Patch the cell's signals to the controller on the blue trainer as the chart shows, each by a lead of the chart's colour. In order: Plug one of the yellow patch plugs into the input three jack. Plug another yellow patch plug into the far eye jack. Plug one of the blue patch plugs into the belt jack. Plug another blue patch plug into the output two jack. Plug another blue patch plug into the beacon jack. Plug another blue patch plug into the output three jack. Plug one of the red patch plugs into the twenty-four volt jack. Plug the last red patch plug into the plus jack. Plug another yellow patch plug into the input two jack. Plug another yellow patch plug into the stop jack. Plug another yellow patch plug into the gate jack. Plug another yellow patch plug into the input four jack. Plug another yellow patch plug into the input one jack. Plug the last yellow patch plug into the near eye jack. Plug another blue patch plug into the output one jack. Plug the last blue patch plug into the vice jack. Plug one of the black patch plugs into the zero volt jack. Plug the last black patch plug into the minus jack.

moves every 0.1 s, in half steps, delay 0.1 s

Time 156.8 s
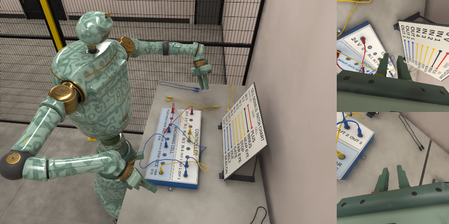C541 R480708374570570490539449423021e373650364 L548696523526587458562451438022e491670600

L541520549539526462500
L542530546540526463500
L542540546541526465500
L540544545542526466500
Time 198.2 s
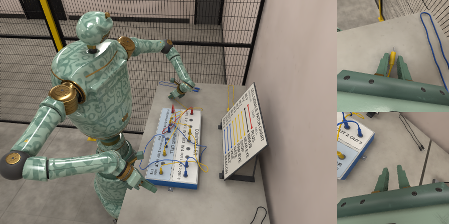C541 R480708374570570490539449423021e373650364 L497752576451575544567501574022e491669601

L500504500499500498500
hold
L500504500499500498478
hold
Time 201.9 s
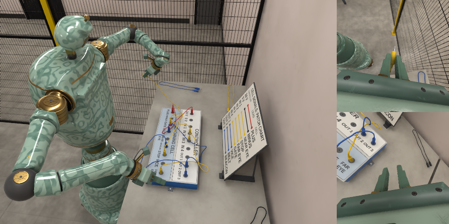C541 R488708382571570507557449435021e386650347 L455711582442576530547501588012e436649613

hold
hold
hold
L510502477491506502500
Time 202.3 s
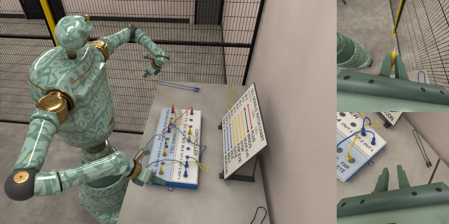C541 R488708382571570507557449435021e386650347 L456711582442576530547501588012e437649613

L522506454482514504500e537502479
L531508437469524506500e546504471
L537508425455532508500e545508470
L539510420447534507500e540514470
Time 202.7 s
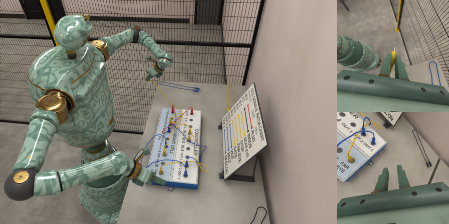C541 R488708382571570507557449435021e386650347 L461713571443578525558517580012e443649610

L539510420443532505500e533514474
L539510420441528503500
L539506418440526502500
L540494415438522499500e518526481
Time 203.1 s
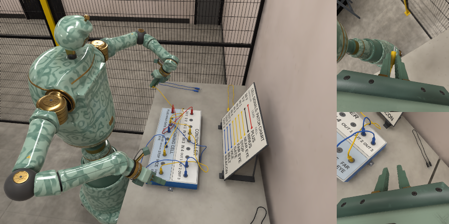C541 R488708382571570507557449435021e386650347 L469715554443582506572547551012e451652603

L541480414436516497500
L543476410435510495500
L545476406435504493500
L547478401436496490500
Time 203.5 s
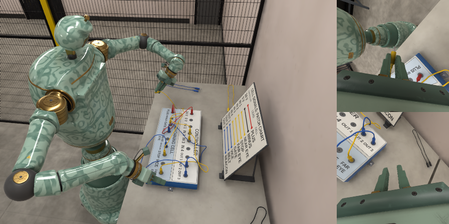C541 R488708382571570507557449435021e386650347 L478711534443578475577561516012e456657598

L549480397436490487500
L552486392439482482500
L554492385444474478500
L557496378452464475500
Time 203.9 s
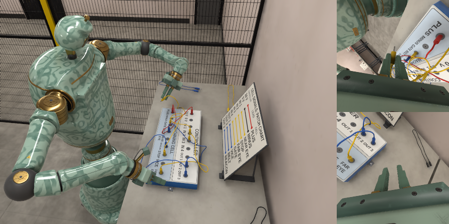C541 R488708382571570507557449435021e386650347 L489707512455564438583555496012e458666593

L560498376462456471500
L561500377477450467500
L561500380490446467500
L559498382502446468500
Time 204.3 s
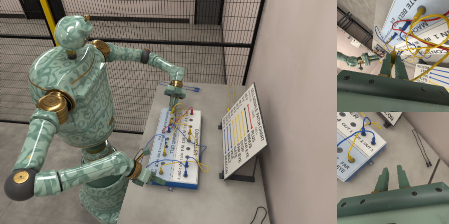C541 R488708382571570507557449435021e386650347 L501707485490554416592538513012e458677587

L559498387512448467500
L557500391522452467500
L553512399529456472500
L545548421527466479500
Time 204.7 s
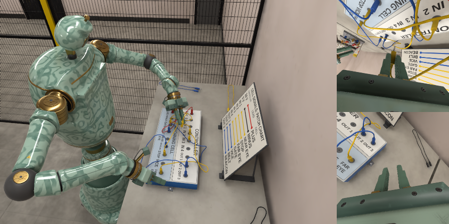C541 R488708382571570507557449435021e386650347 L514709458534562429586512550012e468678565

L532584447520478484500
L516592472511488491500
L507578489
L502546499
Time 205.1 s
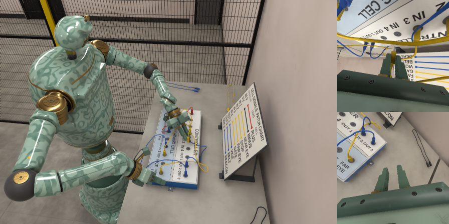C541 R488708382571570507557449435021e386650347 L518724450544565439580502559012e468684553

hold
hold
hold
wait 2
L503510500502500499500
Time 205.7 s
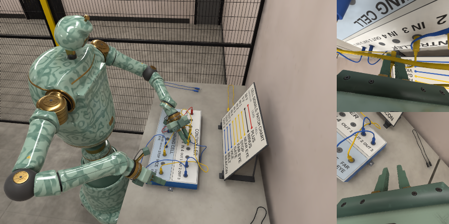C541 R488708382571570507557449435021e386650347 L518728450545565439580501560012e466687552

L506518498
L503518498
L500512500
L498510501
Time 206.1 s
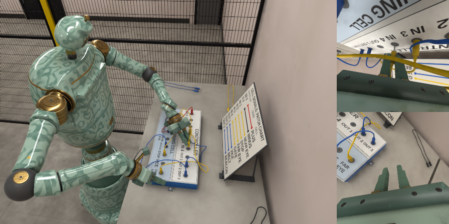C541 R488708382571570507557449435021e386650347 L519731450545566439580500560012e466688550

L500510500
L500510500
L501512502
hold
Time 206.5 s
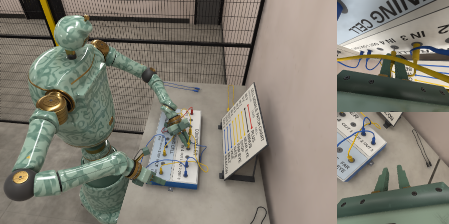C541 R488708382571570507557449435021e386650347 L519733450545565439580501560012e465689550

hold
hold
hold
L501508502
L501514502503500500500
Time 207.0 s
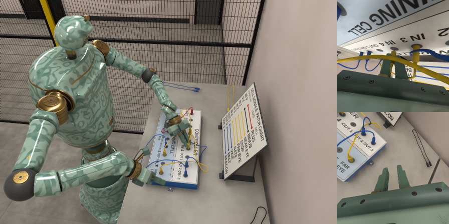C541 R488708382571570507557449435021e386650347 L519734450545565439580501560012e465689550

L501514502
hold
hold
hold
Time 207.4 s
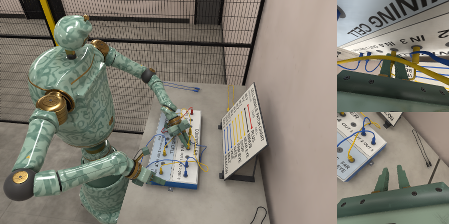C541 R488708382571570507557449435021e386650347 L519735450545565439580500559012e465689549

L501516502
L501520502504500502500
L501520502
hold
L501512502502498503500
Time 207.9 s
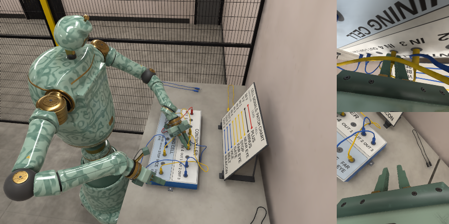C541 R488708382571570507557449435021e386650347 L518736450545566439581500559012e465690549

hold
L501506502501498502500
L501502502500500500500
L501498502
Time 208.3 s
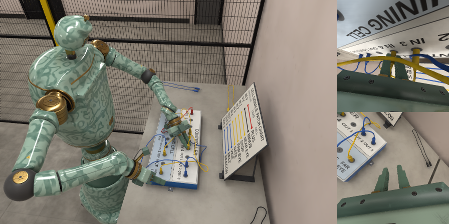C541 R488708382571570507557449435021e386650347 L519736450545566440580500560012e465690549

L501496502499500498500
hold
hold
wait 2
L501498502500500500510
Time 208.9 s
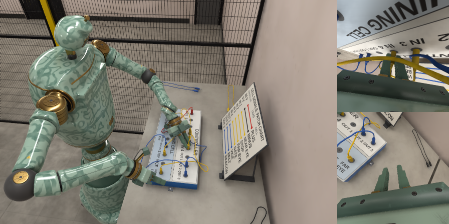C541 R488708382571570507557449435021e386650347 L519736450545566439580501559012e464690549

hold
L497498502
L485480517
L475458533
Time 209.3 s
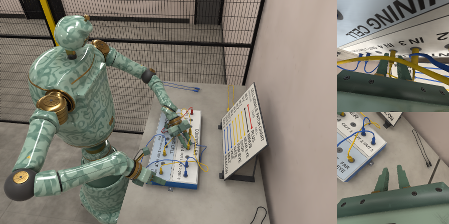C541 R488708382571570507557449435021e386650347 L519736450545566439580501559022e465690550

L473434537
L475416533
L479406525
L482408519
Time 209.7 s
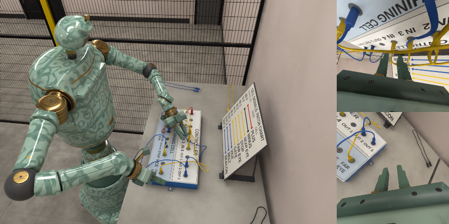C541 R488708383571570507557449435021e386650347 L514723457545565439580500560022e466685560

L487420516
L493436511
L495462504
hold
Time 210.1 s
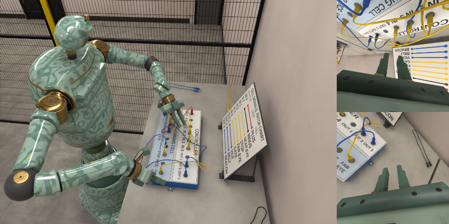C541 R488708382571570507557449435021e386650347 L511705461545565439580500559022e469676565

hold
hold
B500502497
L500500500500498500500 B501506490
B502513478
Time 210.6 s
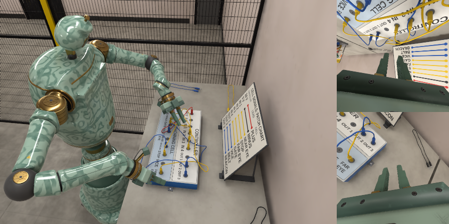C541 R488708382571570507557449435021e386650347 L511704460544565439581500559022e469676565

L500500503500500500500 B503520466
B504527456
L500498503 B505532446
B507537437
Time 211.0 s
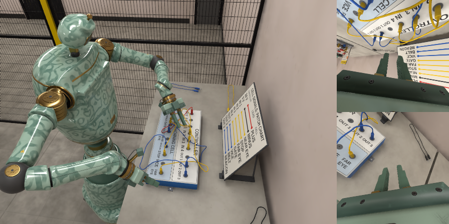C541 R480708380571570500550449430021e376650355 L510704456539566435586500552022e479676564

B508541431
B508544426
B509546422
B509548420
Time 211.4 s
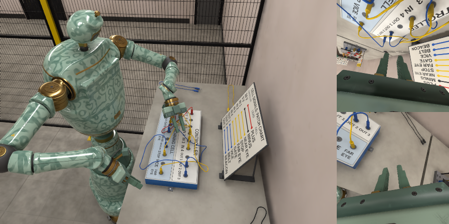C541 R461708379569570484533449420021e350650381 L507704445523566428595500531022e504676556

B509547422
B508545424
B508543428
B507539434
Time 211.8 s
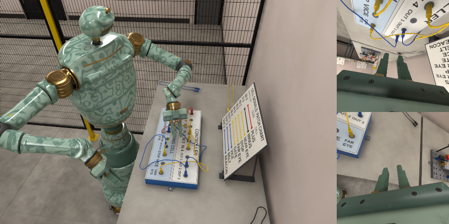C541 R444708381565570470516449415021e338650402 L503704437508566425599500511022e520676547

B506535441
B505530451
B504524461
B503517472
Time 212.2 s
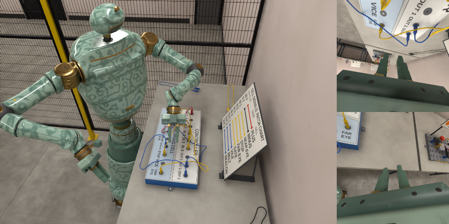C541 R430708386558570459501449414021e329650425 L498704430494566425600500493022e534676536

B501510483
hold
hold
hold
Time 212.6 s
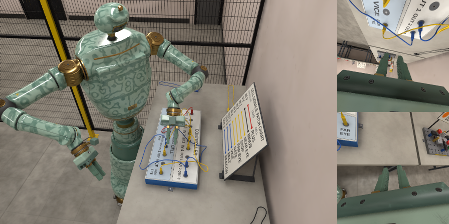C541 R425708388556570456496449414021e327650433 L496704428490566425599500487022e538676532

hold
hold
hold
hold
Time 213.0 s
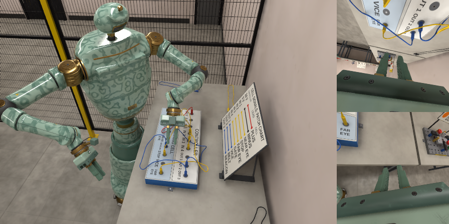C541 R425708388556570456496449414021e327650433 L496704428490566425599500487022e538676532

L521508527502490509500
L542516553505478519500
L556520570510468528500
L558522574512460534500
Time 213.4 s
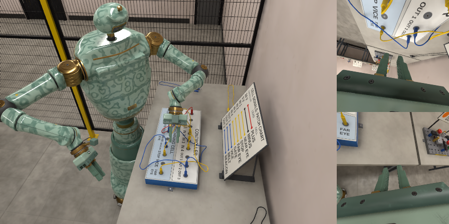C541 R425708388556570456496449414021e327650433 L500706434492566426600507495022e540678538

L558518574511456537500
L559512571511456537500
L559504571513454538500
L558500569513454538500
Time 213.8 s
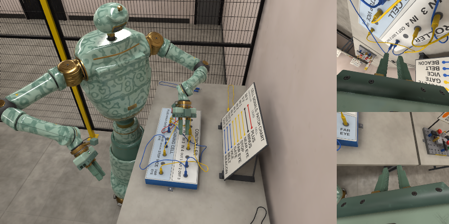C541 R425708388556570456496449414021e327650433 L513710449495571430591532526022e543681555

L555498569513456538500
L553498567511456540500
L556498568511454540500
L556500568513454538500
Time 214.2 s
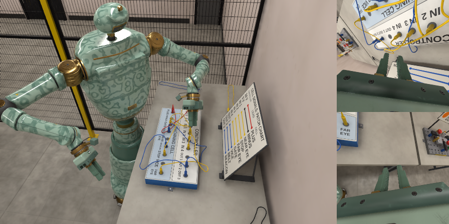C541 R425708388556570456496449414021e327650433 L527710466496576435561553559022e545678573

L556500568511456537500
L555502566510456538500
L553510567510454538500
L556520568510456538500
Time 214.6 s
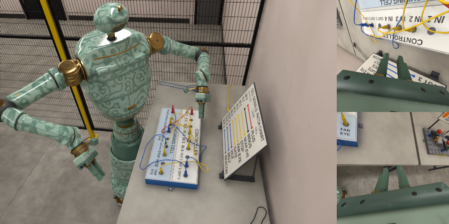C541 R425708388556570456496449414021e327650433 L538710478495579440526560576022e545674584

L556534568510456538500
L556546568509454537500e490470551
L558544569507454538500
L559534571507454538500
